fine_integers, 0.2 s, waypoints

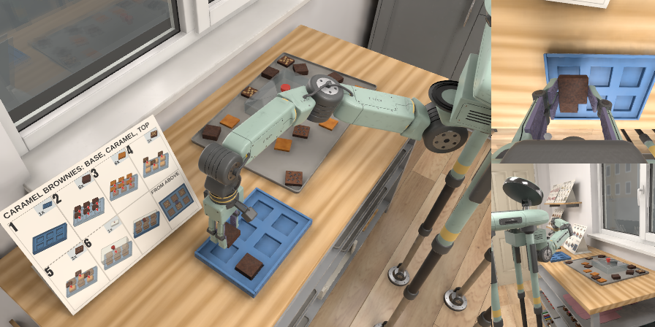R 635 497 97, -1 -1 -100, -19 -98 1, 49. Base. Camera 340 1008 989, 29 -61 -74, -90 -43 0
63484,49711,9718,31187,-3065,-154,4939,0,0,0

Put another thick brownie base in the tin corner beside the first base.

63909,50686,8018,31262,-2581,17,4554,-56,18,-3
